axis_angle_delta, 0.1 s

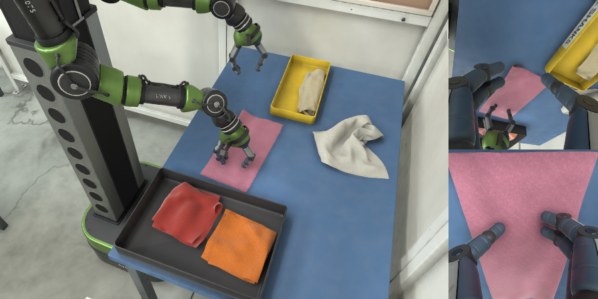R 447 -21 18, 0 0 -100, -100 -2 0, 48, tips 0 -34 145, 12 32 146, -12 31 147. L 381 276 152, 11 -11 -99, 91 42 5, 49, tips 0 33 145, 12 -32 146, -12 -33 146. Base. Camera 687 -691 892, -25 61 -75, 93 38 0

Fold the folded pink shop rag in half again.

right position: -1.5 0.2 -0.2; rotation: 0.00 0.01 -1.00 6.5; gripper: 4.9; thumb: 0.0 0.1 0.0; index: 0.0 0.1 0.0; middle: 0.0 0.2 0.0
left position: 0.0 0.0 0.0; thumb: 0.0 0.0 0.0; index: 0.0 0.0 0.0; middle: 0.0 0.0 0.0
base: 0.0 0.0 0.0
